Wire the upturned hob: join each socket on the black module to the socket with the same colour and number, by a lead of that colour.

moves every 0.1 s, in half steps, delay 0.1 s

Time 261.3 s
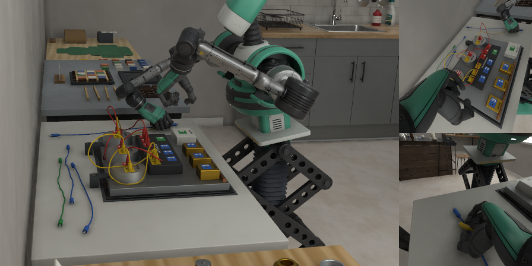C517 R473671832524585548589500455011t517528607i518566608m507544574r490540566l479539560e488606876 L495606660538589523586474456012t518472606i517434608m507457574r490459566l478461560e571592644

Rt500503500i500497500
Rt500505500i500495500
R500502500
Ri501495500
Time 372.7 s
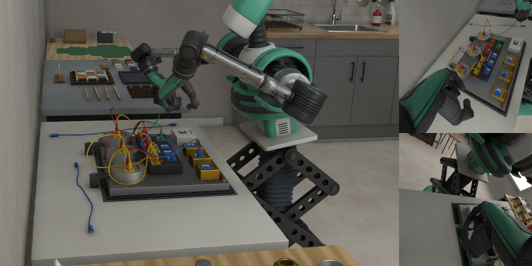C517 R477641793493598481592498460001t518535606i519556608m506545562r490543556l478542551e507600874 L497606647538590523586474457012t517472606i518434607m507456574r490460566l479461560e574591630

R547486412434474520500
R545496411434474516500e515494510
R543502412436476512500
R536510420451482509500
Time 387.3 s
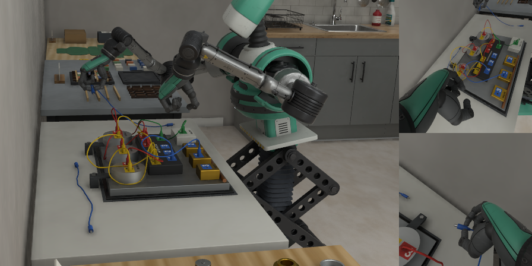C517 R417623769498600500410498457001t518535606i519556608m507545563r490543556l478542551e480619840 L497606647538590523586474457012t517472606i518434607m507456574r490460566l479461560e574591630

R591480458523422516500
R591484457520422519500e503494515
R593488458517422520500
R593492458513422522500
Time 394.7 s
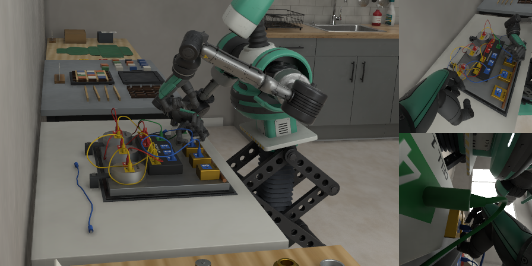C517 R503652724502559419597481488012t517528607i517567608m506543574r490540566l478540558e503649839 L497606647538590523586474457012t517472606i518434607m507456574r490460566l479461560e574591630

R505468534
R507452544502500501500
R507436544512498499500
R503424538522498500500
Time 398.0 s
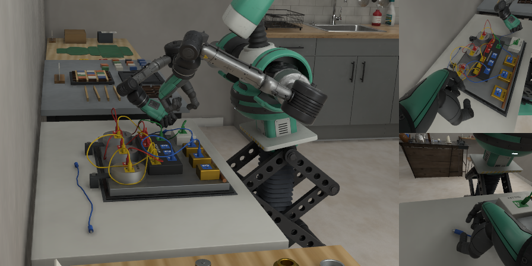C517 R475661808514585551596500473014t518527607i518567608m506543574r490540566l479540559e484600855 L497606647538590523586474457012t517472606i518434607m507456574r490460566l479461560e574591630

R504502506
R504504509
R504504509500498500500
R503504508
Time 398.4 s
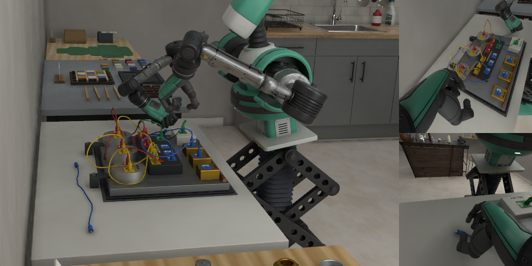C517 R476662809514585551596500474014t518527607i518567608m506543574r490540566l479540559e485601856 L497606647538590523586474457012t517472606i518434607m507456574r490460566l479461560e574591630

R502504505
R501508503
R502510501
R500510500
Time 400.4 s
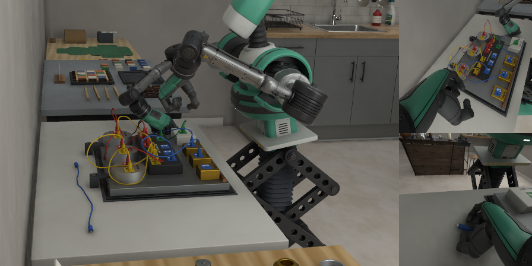C517 R476672810513585551597501474014t518526606i518567607m506543574r490540566l479540559e485604855 L497606647538590523586474457012t517472606i518434607m507456574r490460566l479461560e574591630

Rt499501500i499500501
hold
hold
hold
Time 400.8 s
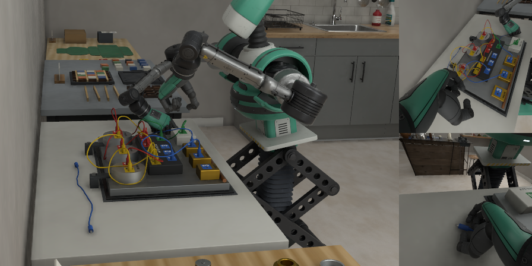C517 R476671810513585551597501474013t517527606i517567608m506543574r490540566l479540559e485604855 L497606647538590523586474457012t517472606i518434607m507456574r490460566l479461560e574591630

hold
R500502500
Rt500503500i500497500
Rt500505500i500495500
hold
Ri500495500
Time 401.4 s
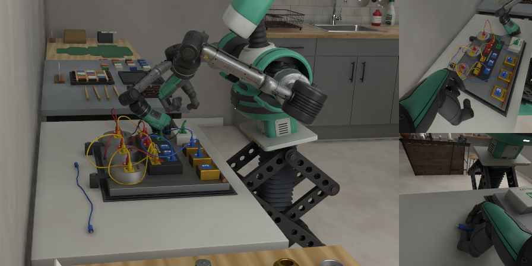C517 R476671810513585551597500474007t517531606i518564608m506543574r490540566l479540559e485604855 L497606647538590523586474457012t517472606i518434607m507456574r490460566l479461560e574591630

Ri501495500
Rt500501500i501495500
Rt500502500i501495500
Rt500503500i500495500
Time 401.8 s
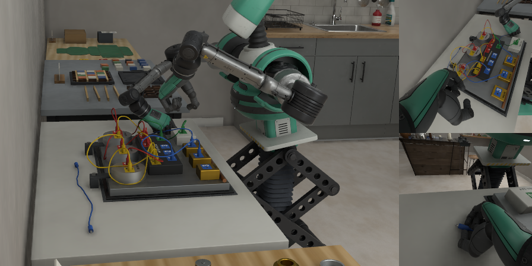C517 R476672810513585551597501474003t518533606i519558608m506543574r490540566l479540559e485604855 L497606647538590523586474457012t517472606i518434607m507456574r490460566l479461560e574591630

Rt500503500i500495500
Rt500500499i500499499
Rt501503497i501496497m500500498r500500498l500500499
Rt501507496i502494496m500500497r500500497l500500497
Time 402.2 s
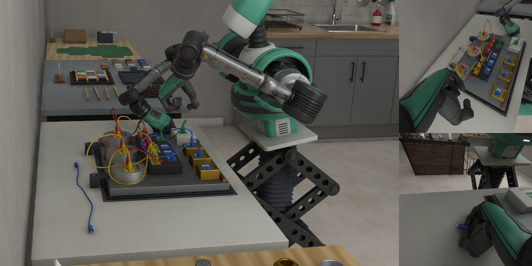C517 R476672810513585551597501474002t518533606i519557607m506543574r490540566l479540559e485604855 L497606647538590523586474457012t517472606i518434607m507456574r490460566l479461560e574591630

Rt501505498i501496498l501500497
Rt500503499i500497499m500500497r500500497
Ri500496499m500500497r500500497l501501498
Rm500500497l500500498
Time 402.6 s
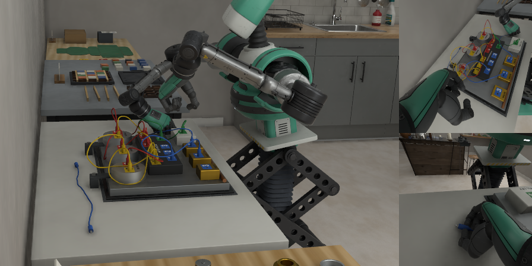C517 R476672810513585551597501474000t518534606i519556607m506543570r490540562l479540556e485604855 L497606647538590523586474457012t517472606i518434607m507456574r490460566l479461560e574591630

Rm500500497r500500497l500500498
R500498500m501500497r500501497l500500498
R502484501
R503464499m500501498l500501499
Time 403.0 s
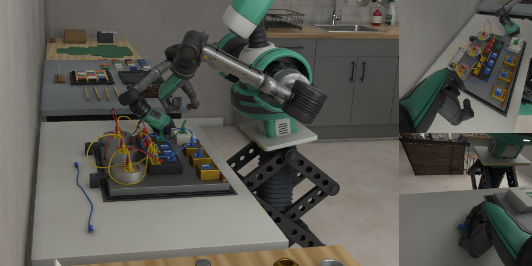C517 R476670810513585551597501474000t518534606i519556608m507543566r490541559l478540553e485604855 L497606647538590523586474457012t517472606i518434607m507456574r490460566l479461560e574591630

R501434494495500502500
R501408489487502503500m500501498r500501499
R505390478478504504500
R506384465470504507500t500504498i500495497r500501499l500501499e519460525
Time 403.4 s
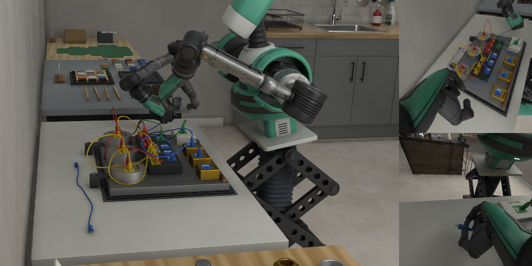C517 R476653807512590543596500472001t518534606i519556608m507545564r490542558l478541553e488599859 L497606647538590523586474457012t517472606i518434607m507456574r490460566l479461560e574591630

R508386448461504510500t500505498i500494497m500500499r500501499e515462519
R509394433459506510500t500506497i501493496e507470508
R512408419459506510500t501507497r500501499e497476496
R512422405461506511500t501508496i502492495m500500499l501500499e488480487
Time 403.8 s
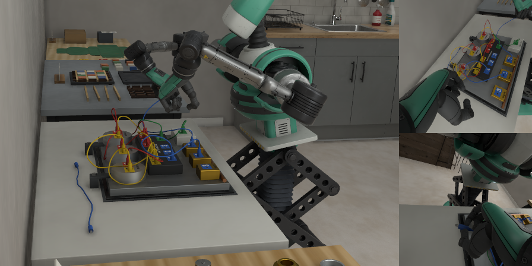C517 R478631792505599515595500469001t518535606i519556608m507545564r490543557l478542552e489592861 L497606647538590523586474457012t517472606i518434607m507456574r490460566l479461560e574592630

R513436395461506511500e481486479
R514448388458506512500t501509496e478490473
R515462382458506512500e479494476
R516472380458506512500e475500469
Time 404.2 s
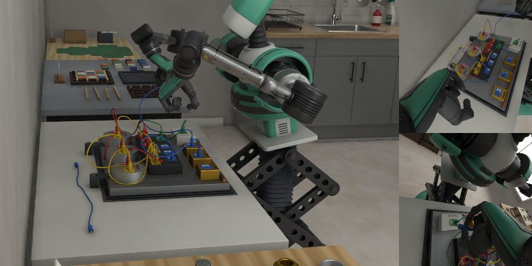C517 R481620768496599486594499465001t518535606i520556608m507545563r490543556l478542551e485589856 L497606647538590523586474457012t517472606i518434607m507456574r490460566l479461560e574591630

R515484378459508515500e474506467
R513494377459508515500e474506462
R513502377459506515500e474514462
R513512377459506515500e473522460
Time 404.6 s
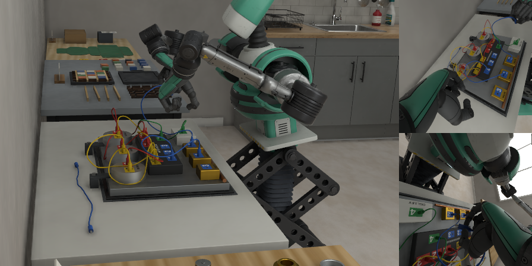C517 R483618741485590460592498461001t518535606i520556608m507545563r490543556l478542551e479590848 L497606647538590523586474457012t517472606i518434607m507456574r490460566l479461560e574591630

R512526378458508517500e475528456
R509536381458508517500e477530452
R507552389458506517500e481540454
R503564401462506517500
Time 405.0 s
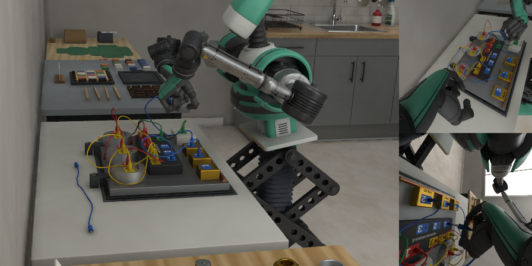C517 R485625716473573437590497457001t518535606i520556608m507545563r490543556l478542551e474596837 L497606647538590523586474457012t517472606i518434607m507456574r490460566l479461560e574591630

R499570423473504513500
R496568446483502507500
R497554467
R497538483
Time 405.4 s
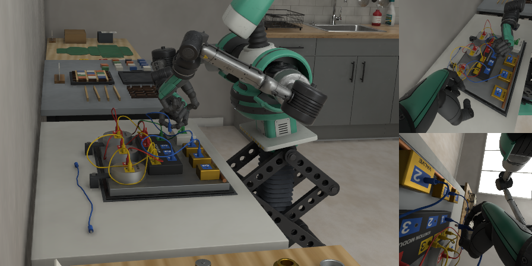C517 R485638703468562428590496456001t518535606i520556608m507545563r490543556l478542551e472605829 L497606646538590523586474457012t517472606i518434607m507456574r490460566l479461560e574591630

R498520495t501507497i500493497
Rt501505498i500495498r500500499
Rt501504498i500496498
R500500500m500500501r499500500l500500501
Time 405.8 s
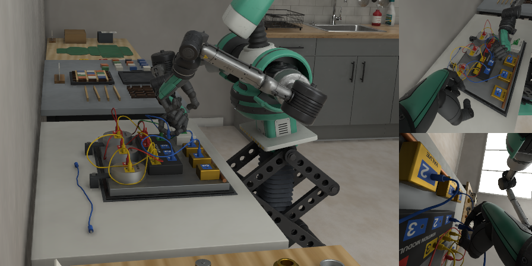C517 R485640702468562428590496456001t518535606i519556608m507545563r490543556l478542551e472607829 L497606647538590523586474457012t517472606i518434607m507456574r490460566l479461560e574591630

hold
R500502500r500500501
R500510500495502502500
R500520500491502504500e504512509
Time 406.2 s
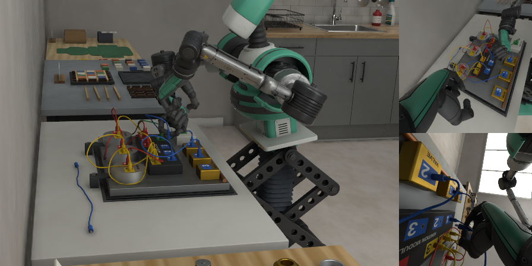C517 R484641702467561428590496456001t518534606i519556608m507545564r490543557l478542552e473607829 L497606646538590523586474457012t517472606i518434607m507456574r490460566l479461560e574591630

R500528500488500505500e507520508
R498534499489500504500e509526509
R497532501
R499526502497500501500
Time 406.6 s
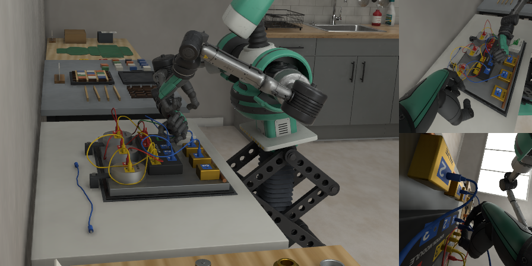C517 R484647702466555424590495456001t518534606i519556608m507545564r490543557l478542552e474612831 L497606647538590523586474457012t517472606i518434607m507456574r490460566l479461560e574591630

R500520500
R500516500
R500510500
R500508500i501495498m500500501
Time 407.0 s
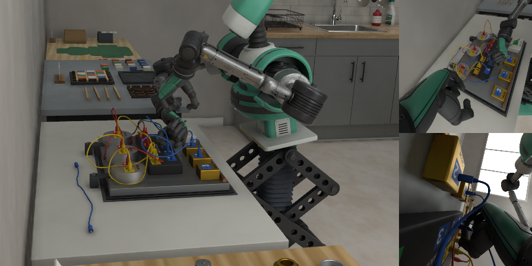C517 R484650702465554423590495456001t518535606i519556608m507545564r490543557l478542552e475614831 L497606647538590523586474457012t517472606i518434607m507456574r490460566l479461560e574591630

Rt501505498i501494497m499500500
Rt501506498i501493497m500500499
Rt501507498i501492496r500500499l500500499
Rt502508497i502492496
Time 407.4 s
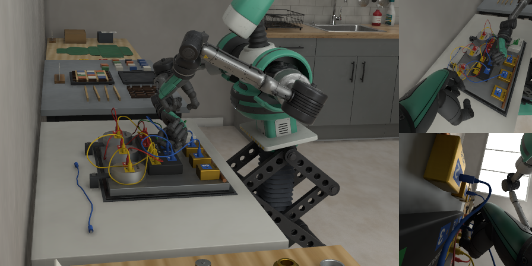C517 R484651702465554423590495456000t517535606i519556608m506545563r490543557l478542552e475614831 L497606647538590523586474457012t517472606i518434607m507456574r490460566l479461560e574591630

Ri502491495
R499506502t502511495i502489493l501500500
R500512504500500496500t503519489i503481487m500500501r500500501l501499501
R502516505501500489500t504526482i505475480
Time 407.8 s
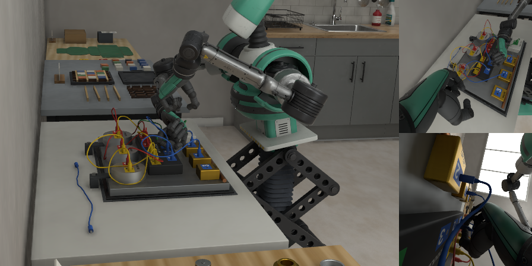C517 R484651702466554423590494456000t517535606i519556608m507545563r490543556l478542551e475615831 L497606647538590523586474457012t517472606i518434607m507456574r490460566l479461560e574591630

R501518507501500489500i505475479r499500500
R501520507503500490500t505526481i506474478l500501500
R502524505504500488500m500500499l500501499
R501522503502500487500r500501499
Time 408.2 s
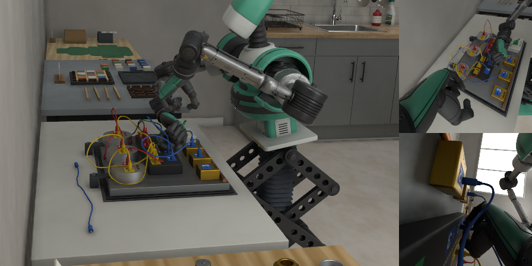C517 R485653703470557424589487456000t515537605i518557608m507545564r489542557l478542551e477618832 L497606647538590523586474457012t517472606i518434607m507456574r490460566l479461560e574591630

R501522503
hold
hold
R501524503
hold
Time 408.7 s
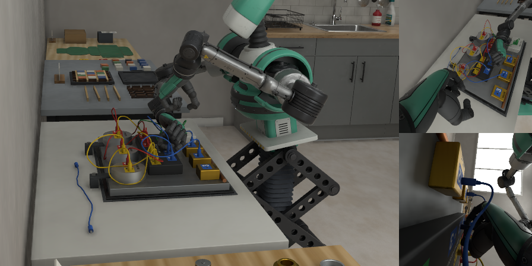C517 R485654703472558423588485456000t514538605i518558609m507545563r490543556l478542551e477620832 L497606647538590523586474457012t517472606i518434607m507456574r490460566l479461560e574591630

R500512500501500498500
R500498500500500500500t506519488i505478485
R500496500t502507497i502491496e497490501
Rt499500499i500501500
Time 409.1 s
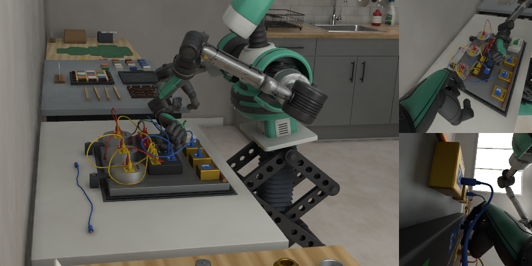C517 R485653703472558424588485456000t514537605i518558609m507545563r490543556l478542551e477619832 L497606646538590523586474457012t517472606i518434607m507456574r490460566l479461560e574591630

Rt499499499
Rt499498499i499502500
Rt500497500i500502500
Rt500494502i499506500m500500502r500499501l500499501
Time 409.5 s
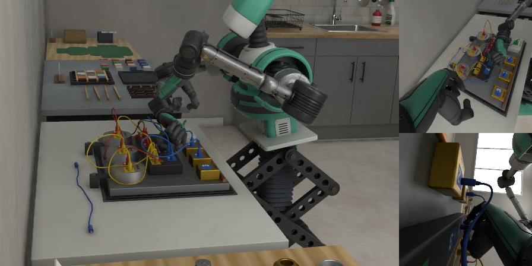C517 R485653703472558423588485456002t513535604i518560609m507545563r490543556l478542551e477619832 L497606647538590523586474457012t517472606i518434607m507456574r490460566l479461560e574591630

Rt502494502i499508499m500499506r500500503
Rt503495501i499506499r500498506l501498505
Rt503497500i500502499m500500506r500499504l501499503
R502498501t502499500i500499500m500500506r500498506l501499506
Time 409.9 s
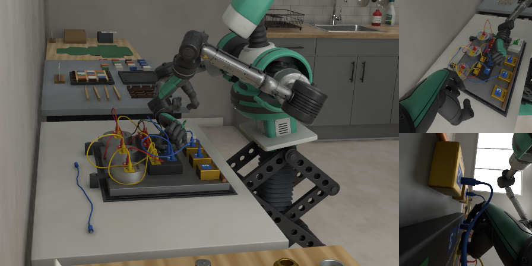C517 R485653703472558423588485456012t516529606i517567608m507544569r490541561l479540555e477619832 L497606647538590523586474457012t517472606i518434607m507456574r490460566l479461560e574591630

R505492507r500499505
R510482516i500499500r500499503l500499504 L499498502
R516466531500502500500t501500500r500500502l500500502 L489490508
R522450540m500500501l500500501 L475482519
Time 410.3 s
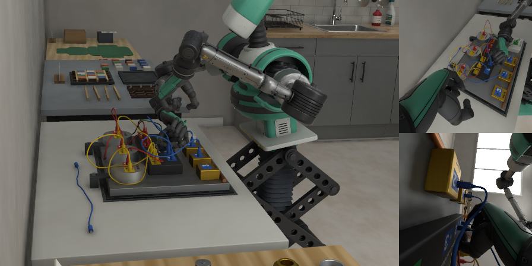C517 R487649706471558424588485455011t517528606i517566608m507544573r490540565l478539559e477616836 L496605647538590523586474457012t517472606i518434607m507456574r490460566l479461560e573591630

R520434539507506499500 L448480536502496501500
R517422533513512496500 L421484554504492502500
R507410526519518494500 L404490566505486503500
R499404524522522493500e494408508 L398496569506480505500
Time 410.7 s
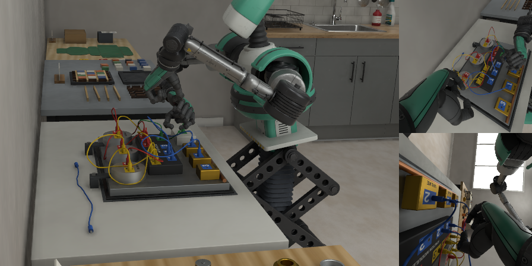C517 R489634714466564431584487447011t517528606i517566608m507543574r490540566l478539559e476601842 L481602657536589527589476461012t517472606i518434607m507456574r490460566l479461560e558593631

R489400539524526492500e505410516 L394502572508476506500
R482402563528530489500 L393510574508476506500
R473414585527532487500 L393516574507476508500
R467428600526532484500 L394524572507476508500
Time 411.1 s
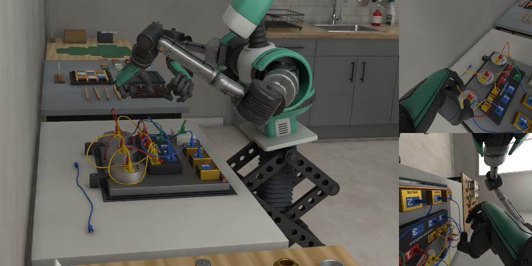C517 R485614727458578453570495428011t517528606i517566608m507543574r490540566l478539559e480585848 L458604673527589537595482475012t517472606i518434607m507456574r490460566l479461560e542594635

R463444609527532482500e550472561 L397534571507476508500e441508528
R460456614526534480500e551480559 L398542569507476508500e446510531
R459466616524536479500e552492556 L402554565506476510500
R457474620525536477500e552500551 L408566561506476510500
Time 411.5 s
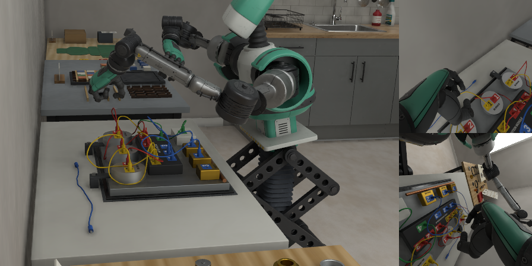C517 R476604752460589479549501413011t517528606i517566608m507543574r490540566l478539559e491581862 L436612688516588545599487491012t517472606i518434607m507456574r490460566l479461560e529596643

R454482622523534476500e549506545 L418582555506474510500
R454486622522536475500e545510539 L425594550506474510500
R455490623520536474500e541510530 L436606542505476512500
R455494623519538471500e537512528 L450616533504476511500
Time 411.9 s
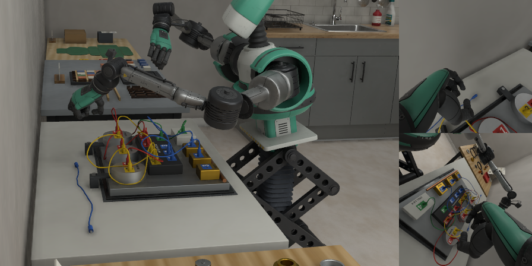C517 R467601779474597502526509404011t517528606i517566608m507543574r490540566l478539559e502583871 L419631699502587550600494508012t517472606i518434607m507456574r490460566l479461560e522604649

R455500625517538471500 L463624524504478509500
R455502625515538470500 L474624516504480509500
R455506625513538471500 L487616509503484508500
R455510620510536471500 L494598504502490505500
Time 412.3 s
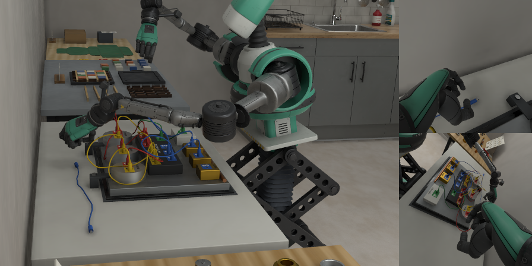C517 R459601805498599516501516401011t517528606i517566608m507543574r490540566l478539559e508586875 L413656703490585552598499521012t517472606i518434607m507456574r490460566l479461560e521615653

R461514608508526479500 L497568501
R467518591506516488500 L498544499e500512504
R477520562 L501522498
R485520537501502498500
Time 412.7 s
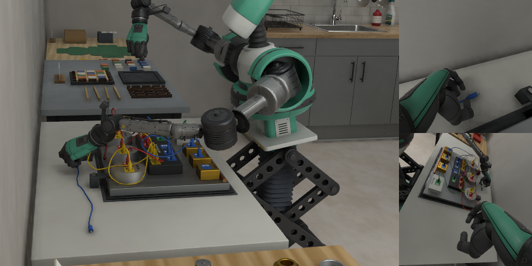C517 R452604824511598519489520403011t517528606i517566608m507543574r490540566l478539559e511588877 L412667703488585552597500523012t517472606i518434607m507456574r490460566l479461560e521619654

R494512517
hold
hold
L500500500500498500500
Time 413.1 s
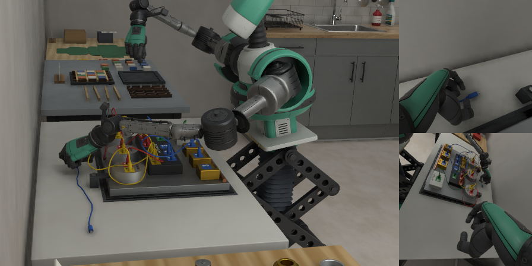C517 R452606827511598519489520403011t517528606i517566608m507543574r490540566l478539559e512588877 L412667703488585552597500523012t517472606i518434607m507456574r490460566l479461560e521618654

hold
hold
hold
L501500503500498500500
L499502506500496500500
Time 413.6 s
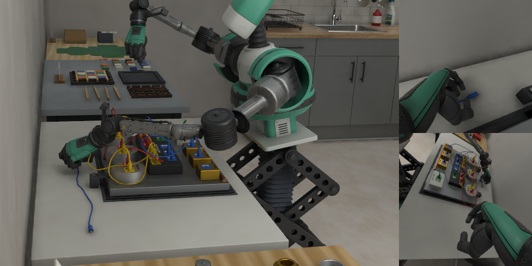C517 R452606827511598519489521403011t517528606i517566608m507543574r490540566l478539559e512588877 L412667703488585552597500524012t517472606i518434607m507456574r490460566l479461560e521619654

L498504508500494500500
L497504510500494500500
L497504510499494502500
L498502508
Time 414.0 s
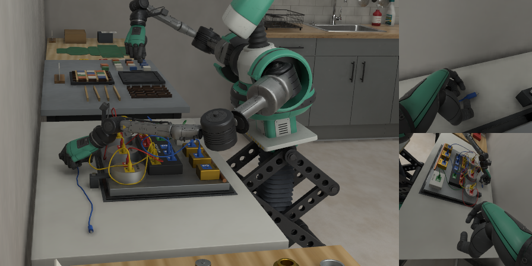C517 R452606826511598519489521403011t517528606i517566608m507543574r490540566l478539559e512588877 L412668705485585551596500528012t517472606i518434607m507456574r490460566l479461560e521619655

L499502506500494500500
L499504506500494500500
L500506504
L499508502
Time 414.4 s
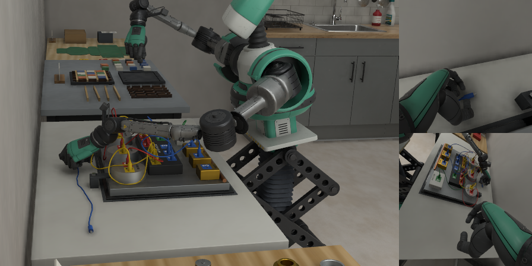C517 R452606826511598519489521403011t517528606i517566608m507543574r490540566l478539559e512588877 L411669706483585550595500531012t517472606i518434607m507456574r490460566l479461560e520620656

L500510500
L500512500
L500512500
L500510500
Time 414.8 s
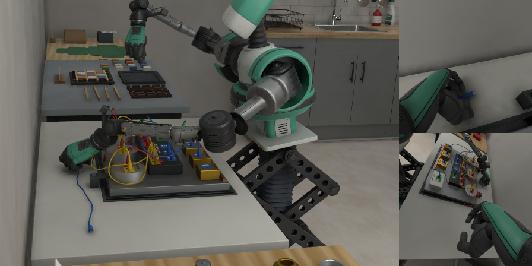C517 R452606826511598519489521403011t517528606i517566608m507543574r490540566l478539559e512588877 L411671706483585550595500531012t517472606i518434607m507456574r490460566l479461560e520621656

L500510500
L500510500
L500500500
Lt500500501
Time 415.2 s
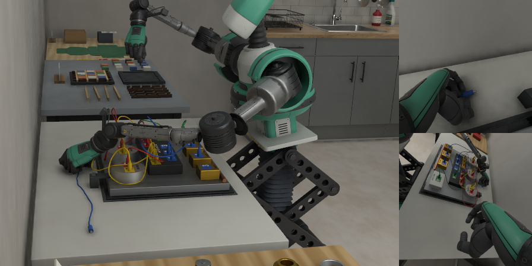C517 R452606826511598519489520403011t517528606i517566608m507543574r490540566l478539559e512588877 L411673706483585550595500531012t517472605i518434607m507456574r490460566l479461560e520622657

hold
hold
Lt500500501
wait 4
Lt500495500i500505500
hold
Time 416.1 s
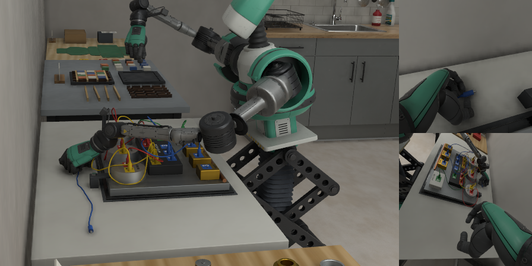C517 R452606826511598519489521403011t517528606i517566608m507543574r490540566l478539559e512588877 L411672706483585550595500531011t518472607i518434607m507456574r490460566l479461560e520622657

hold
Li501505501
hold
Lt500498500i501505500
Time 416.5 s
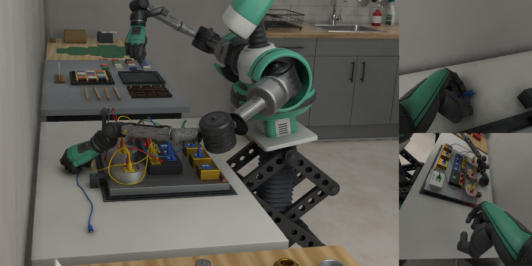C517 R452606827511598519489521403011t517528606i517566608m507543574r490540566l478539559e512588877 L411673706483585550595500531003t518467607i518441608m507456574r490460566l479461560e520622657

Lt499497500
Lt500500499i500502499
Lt500497497i501505497m500500498r500500498l500499498
L500502500t500494496i501508495m500500497r500500497l500500497
